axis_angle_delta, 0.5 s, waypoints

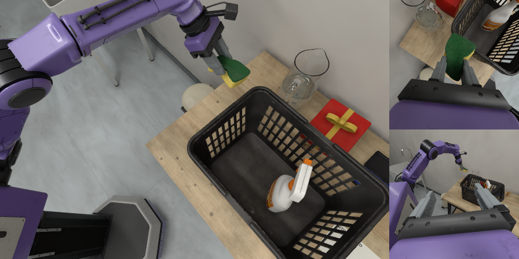R 326 -110 537, 26 94 -22, 95 -21 23, 94. L 609 525 313, 45 -14 -88, -34 -94 -2, 37. Camera 624 129 813, -13 37 -92, 99 9 -11

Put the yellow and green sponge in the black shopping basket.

right position: 0.1 -0.1 0.0; rotation: 0.55 0.82 -0.16 0.1
left position: 3.7 -14.2 1.5; rotation: 0.25 0.65 -0.71 12.9; gripper: 3.4
